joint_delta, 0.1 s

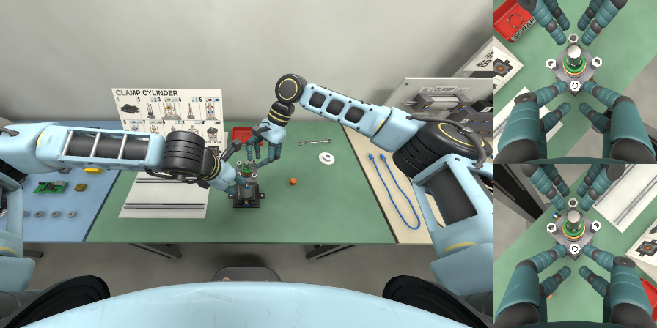R joints 81 29 -82 85 108 -86 12, 451 -38 193, -31 33 -89, 73 69 0, 21, tips 19 -19 131, 19 18 131, -19 14 130, -19 -14 129. L joints 92 45 -98 136 -113 66 -42, 377 38 191, 30 -33 -90, -73 -68 0, 21, tips 19 19 130, 19 -19 131, -19 -14 130, -19 14 129. Torso joints 781. Base. Head 0 54. Camera 127 0 621, 58 0 -81, 0 -100 0

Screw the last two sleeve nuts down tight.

R531356473321505359183495t500504500i500496500m500498501r500501501 L498360505499420685931495t500497501i500504500m500502501r500499502 B500500500
